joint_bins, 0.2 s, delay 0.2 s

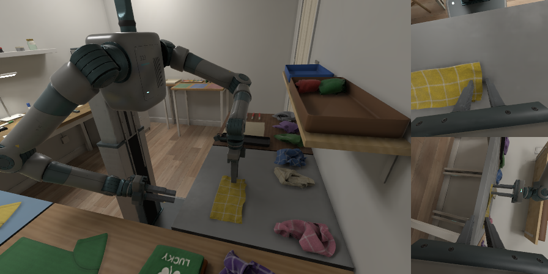R joints -53 24 -16 115 -139 -21 -125, 250 -216 774, 93 25 -26, 25 7 96, 30. L joints 67 12 -104 96 -116 74 -90, 488 -35 775, 0 -3 -100, 0 100 -3, 35. Torso joints 792. Camera 591 -769 1377, -27 85 -46, 96 28 -5

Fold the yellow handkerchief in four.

128 128 128 128 128 128 128 59 127 128 128 126 128 127 127 70 128
